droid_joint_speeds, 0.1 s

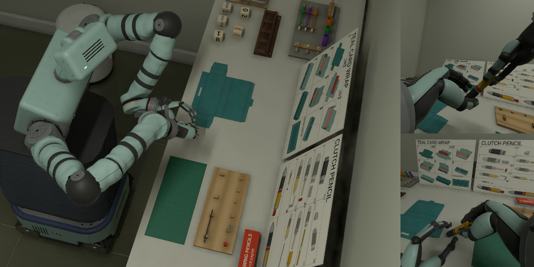R joints 135 71 -96 120 -108 53 -82, 538 -33 158, -9 66 -75, 96 -13 -24, 8, tips 13 29 104, 18 50 105, 3 50 105. L joints 141 30 -120 134 82 -143 -106, 528 4 120, 80 -47 -38, -60 -63 -49, 25, tips 12 -20 104, 18 -58 105, 4 -58 105. Torso joints 93. Base. Camera 791 -1051 1777, -11 52 -84, 97 24 2

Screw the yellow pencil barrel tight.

[0.38, -0.09, -0.29, 0.14, -0.29, 0.07, 0.39, 1.00, 0.000, 0.000, 0.000, 0.000, 0.000, 0.000, 0.000, 0.000, 0.000, 0.03, 0.02, 0.01, 0.02, 0.01, 0.00, -0.01, 0.69, 0.000, 0.000, 0.000, 0.000, 0.000, 0.000, 0.000, 0.000, 0.000, -0.006, 0.000, 0.000, 0.00]
